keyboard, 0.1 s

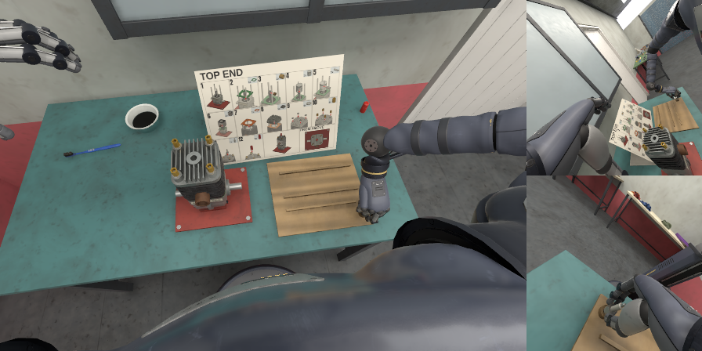R 303 690 241, 0 100 0, 15 0 -99, 14, tips 15 32 124, 24 60 126, 6 62 125, -10 41 58, -21 40 53. L -294 249 237, 36 90 22, -78 43 -46, 96, tips 15 23 117, 21 -116 117, 4 -117 119, -12 -118 115, -28 -114 94. Base. Head -16 63. Camera 731, 0 89 45, 100 0 0

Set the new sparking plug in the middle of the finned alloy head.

R> r7 x14 ring -1 1 -1 little 0 1 -2
